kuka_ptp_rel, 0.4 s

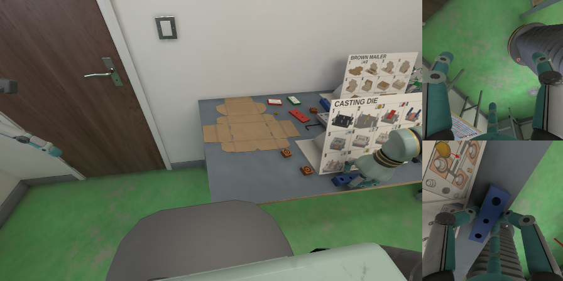R joints 106 98 -121 103 -123 90 -16, 291 -587 20, 0 0 -100, -100 9 0, 20, tips 0 -32 146, 11 7 142, -3 8 144. L joints -7 127 16 117 -83 95 -88, 346 381 302, 0 0 -100, 0 -100 0, 142, tips 0 82 147, 71 -41 147, -71 -41 147. Torso joints 327. Base. Head -8 48. Camera 101 -12 561, 66 -9 -74, -14 -99 0

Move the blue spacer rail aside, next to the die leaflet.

R: PTP_REL {A1 -0.12, A2 -0.13, A3 -0.10, A4 -0.28, A5 0.21, A6 -0.32, A7 -0.03}
R: GRIP(21.5)
R: SET_thumb({thumb_x 0.0, thumb_y -29.6, thumb_z 12.2})
R: SET_index({index_x 0.9, index_y 14.8, index_z 3.3})
R: SET_middle({middle_x -3.0, middle_y 20.9, middle_z 7.3})
